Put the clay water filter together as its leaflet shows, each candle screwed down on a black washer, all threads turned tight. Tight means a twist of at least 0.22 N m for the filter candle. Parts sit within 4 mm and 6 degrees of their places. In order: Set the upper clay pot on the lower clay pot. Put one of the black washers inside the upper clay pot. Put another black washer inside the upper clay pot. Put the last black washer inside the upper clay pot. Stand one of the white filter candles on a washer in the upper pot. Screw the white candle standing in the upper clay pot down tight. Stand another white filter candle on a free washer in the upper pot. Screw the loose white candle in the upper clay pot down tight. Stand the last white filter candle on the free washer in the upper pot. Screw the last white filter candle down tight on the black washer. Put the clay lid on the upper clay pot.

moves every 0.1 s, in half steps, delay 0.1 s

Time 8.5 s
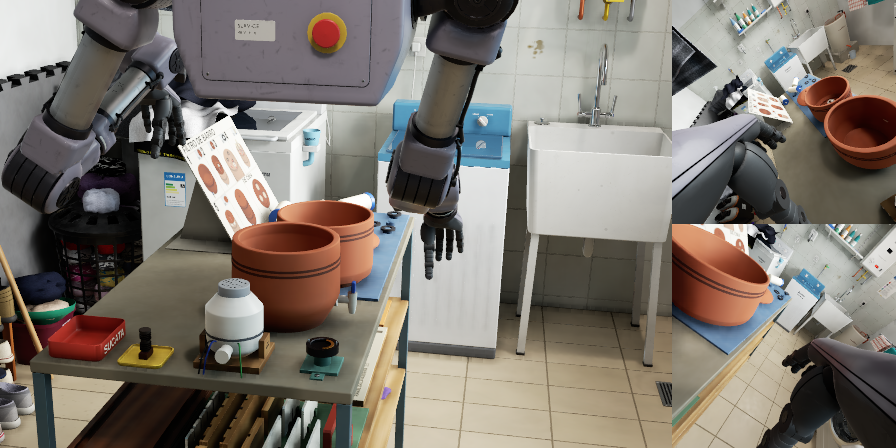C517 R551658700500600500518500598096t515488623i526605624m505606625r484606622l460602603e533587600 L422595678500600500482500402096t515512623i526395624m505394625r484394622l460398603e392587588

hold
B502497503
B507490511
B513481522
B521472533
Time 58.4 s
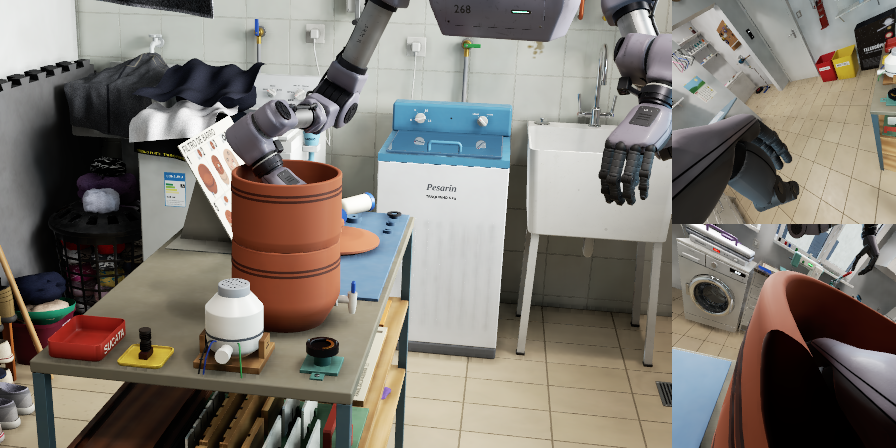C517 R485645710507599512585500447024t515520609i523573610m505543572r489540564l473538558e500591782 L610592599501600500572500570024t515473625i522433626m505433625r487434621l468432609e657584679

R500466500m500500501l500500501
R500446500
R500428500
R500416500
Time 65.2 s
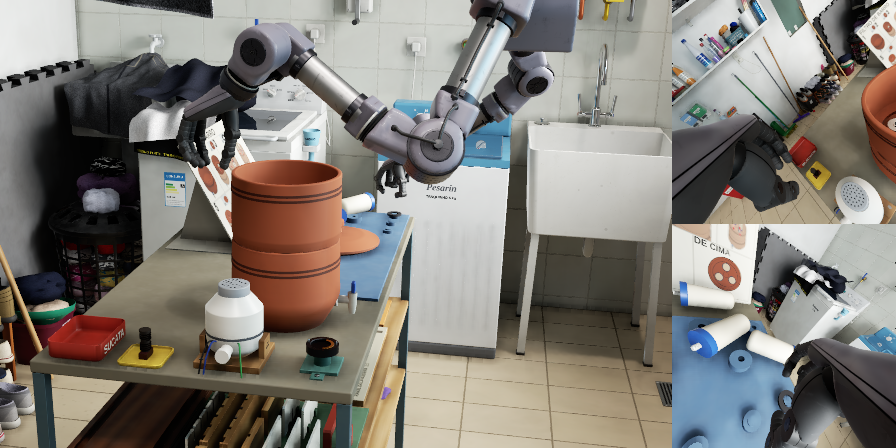C517 R541670870494600494456502590028t516517609i524576610m505544574r489540566l473538560e617578819 L449592641500600499590500456024t515473625i522433626m505433625r487434621l468432609e540584625

R518520539505526497500
R506506512503510500500
hold
hold
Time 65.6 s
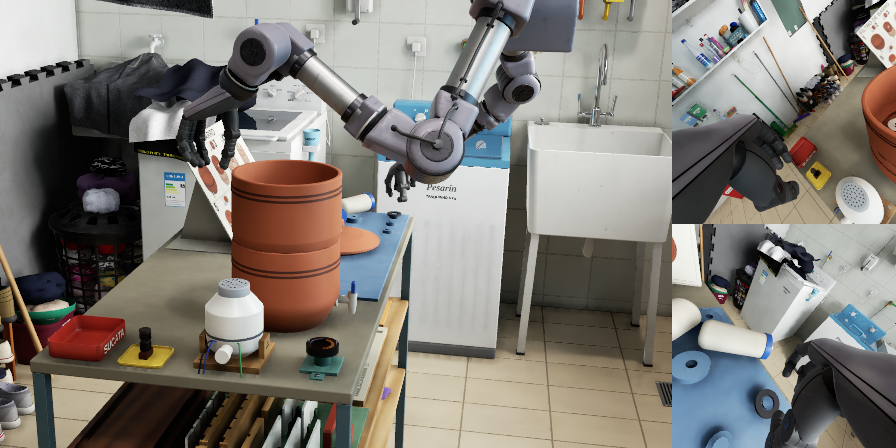C517 R545674879494600499477500597028t516517609i524576610m505544574r489540566l473538560e610582817 L449592641500600500590500456024t515473625i522433626m505433625r487434621l468432609e540584625

R499524502
R498546503
R498550499
R500540500t500504500i500498500
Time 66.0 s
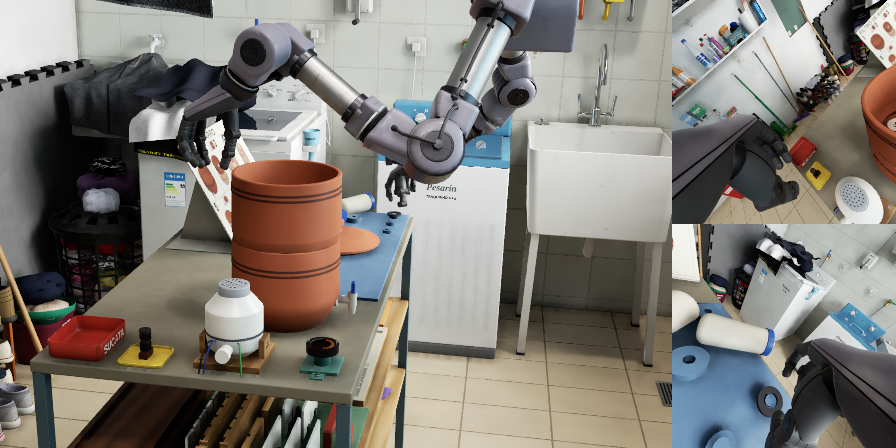C517 R544681879494600499477500597028t516517609i524576610m505544574r489540566l473538560e604586814 L449592641500600499590500456024t515473625i522433626m505433625r487434621l468432609e540584625

R502530501t500507500i500495500
R500520500t500510500i499491500
Rt500511500i499490500
Rt500501500i500499499
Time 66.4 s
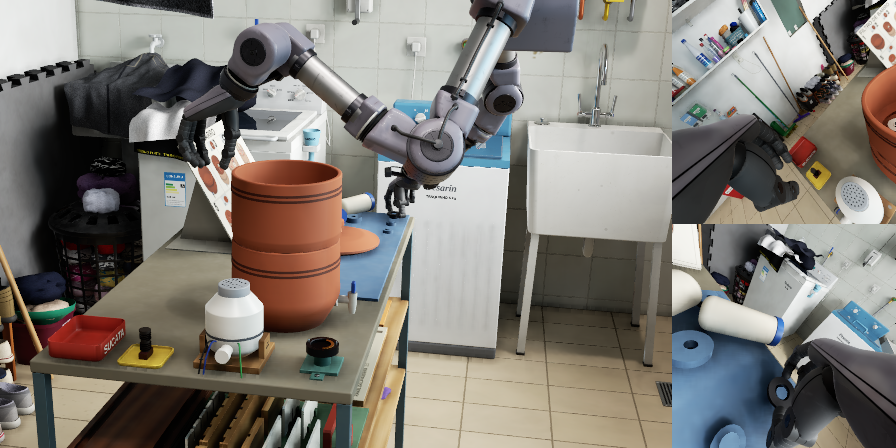C517 R544686879494600499477499597019t515523609i523571610m505544574r489540566l473538560e600588812 L449592641500600499590500456024t515473625i522433626m505433625r487434621l468432609e540584625

R501502498t501499499i500497498m500500498r500500499l500500499
Rt501500498i500496497m500500497r500500497l500500497
Rt501503498i500495498m500500497
Rm500500497r500500497l500500498
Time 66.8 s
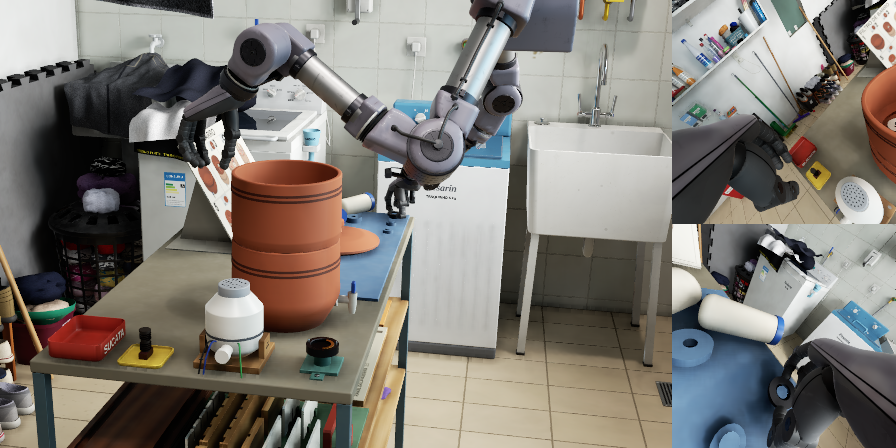C517 R544686879494600499477499597020t515522608i523570609m505544572r489540564l473538557e599588812 L449592641500600500590500456024t515473625i522433626m505433625r487434621l468432609e540584625

R500498500m500500497r500500497l500500498
R500490500m500500497l500500498
R500482500m500500497r500500497l500500498
R495478496
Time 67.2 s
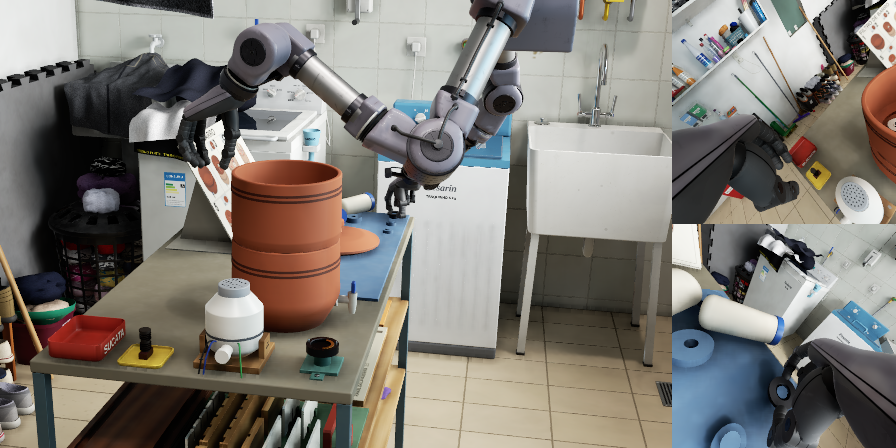C517 R544686879494600499477499597020t515522608i523570609m505544568r489540561l473538555e600587812 L449592641500600500590500456024t515473625i522433626m505433625r487434621l468432609e540584625

R486474489m500500497r500501498l500501498
R464464474
R445454460
R431446448
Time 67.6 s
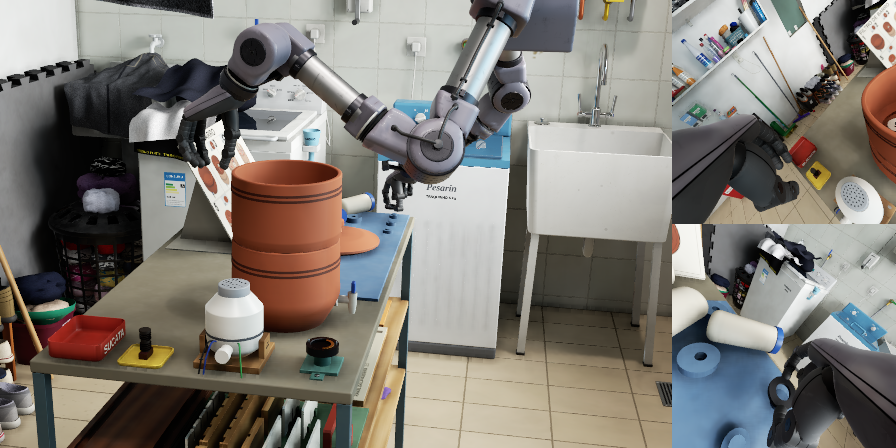C517 R539678875494600500477499597020t515522608i523570609m505544565r488541558l473539553e605586813 L449592641500600500590500456024t515473625i522433626m505433625r487434621l468432609e540584625

R429444444499502502500
R428442446498504503500
R428442446498506503500
R426442445499506502500
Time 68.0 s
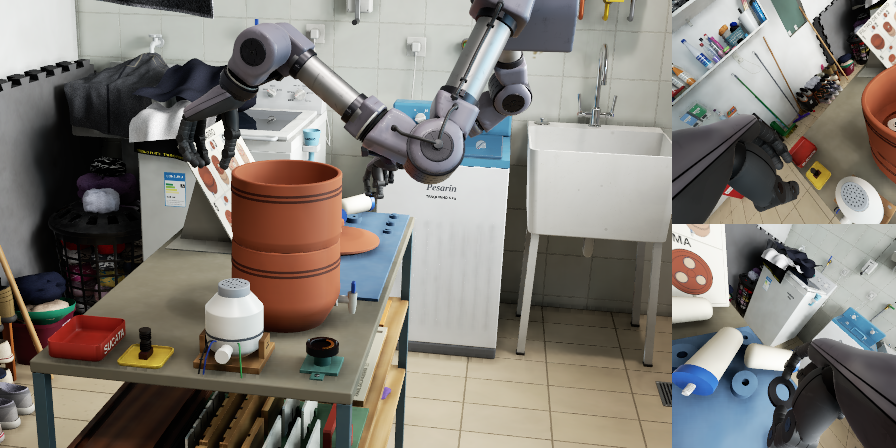C517 R524666863493600499479500598020t515522608i523570609m505544565r488541558l473539553e603588809 L449592641500600499590500456024t515473625i522433626m505433625r487434621l468432609e540584625

R430444447499506502500
R428442449498506503500
R428442449
R427440448499504502500
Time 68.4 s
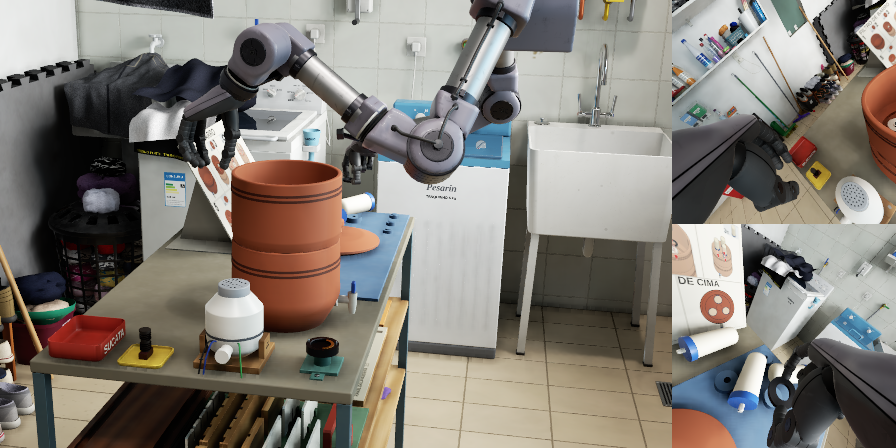C517 R509653852491600498483500599020t515522608i523570609m505544565r488541558l473539553e594593803 L449592641500600499590500456024t515473625i522433626m505433625r487434621l468432609e540584625

R427442448499506502500
R428442449499506502500
R430442450499506502500
R428438449500506503500
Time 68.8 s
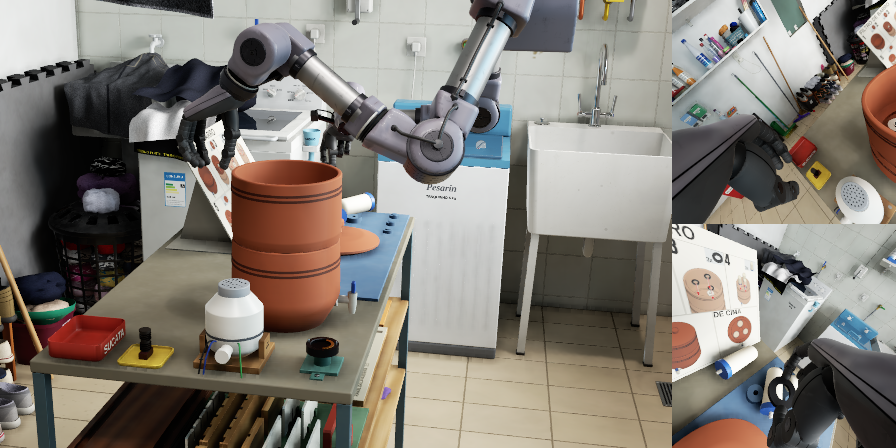C517 R493641840490599498487501599020t515522608i523570609m505544565r488541558l473539553e579596793 L449592641500600499590500456024t515473625i522433626m505433625r487434621l468432609e540584625

R425438449500506503500
R428440449499506502500
R429440452499508502500
R429438452500508500500
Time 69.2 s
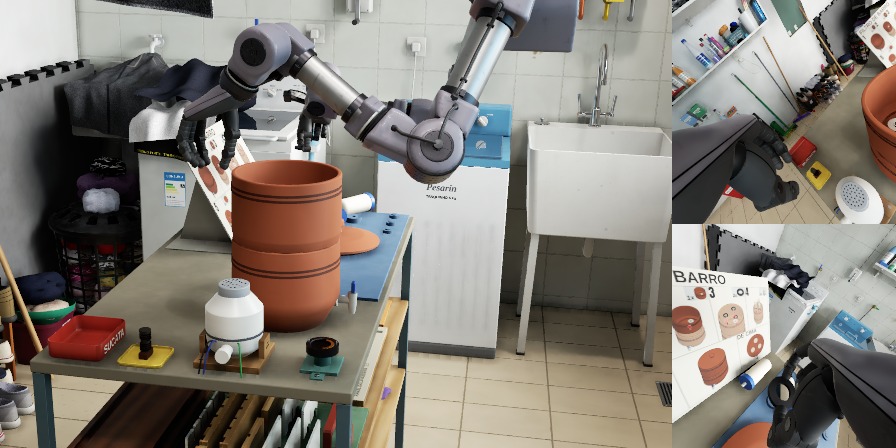C517 R478627829488599498492501600020t515522608i523570609m505544565r488541558l473539553e561595782 L449592641500600499590500456024t515473625i522433626m505433625r487434621l468432609e540584625

R427438450500508500500
R427436450500506503500
R432440454500506503500
R440448460500506500500
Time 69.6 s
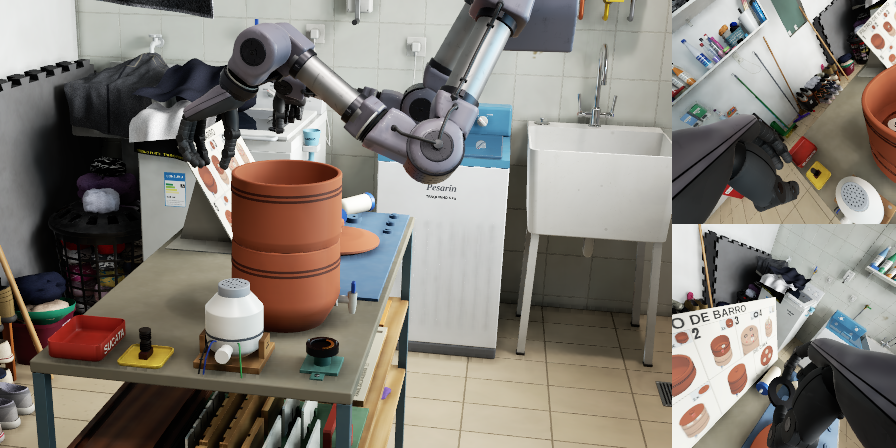C517 R462614819487599499497500600020t515522608i523570609m505544565r488541558l473539553e543588773 L449592641500600499590500456024t515473625i522433626m505433625r487434621l468432609e540584625

R449454468500504500500
R472474483
R492492494
hold
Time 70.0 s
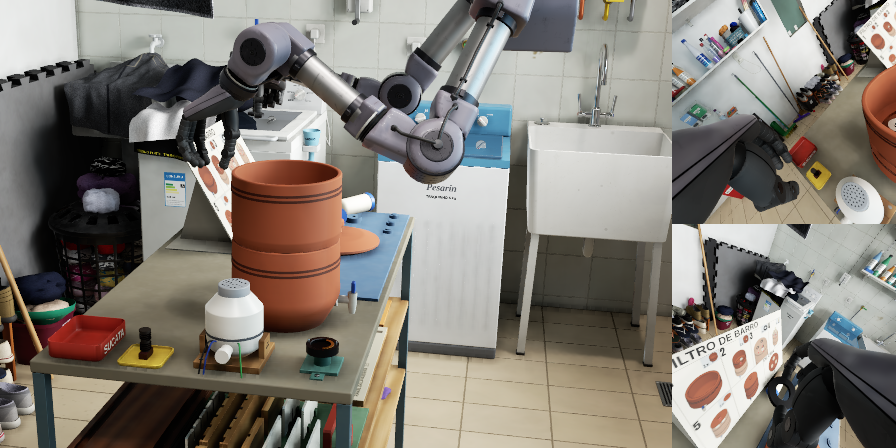C517 R454606813487599500500500600020t515522608i523570609m505544565r488541558l473539553e536583769 L449592641500600499590500456024t515473625i522433626m505433625r487434621l468432609e540584625

hold
hold
B499504499
B498511498
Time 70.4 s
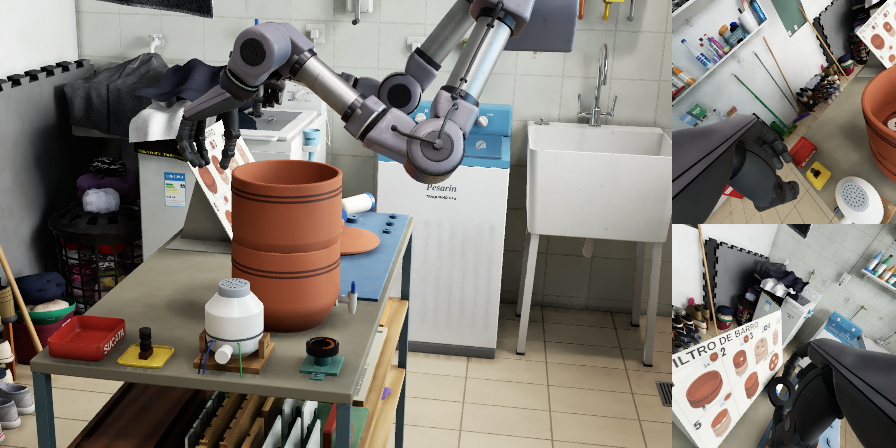C517 R454606813487599500500500600020t515522608i523570609m505544565r488541558l473539553e536583769 L449592641500600500590500456024t515473625i522433626m505433625r487434621l468432609e540584624

B497521497
B497529495
B496536494
B494543493
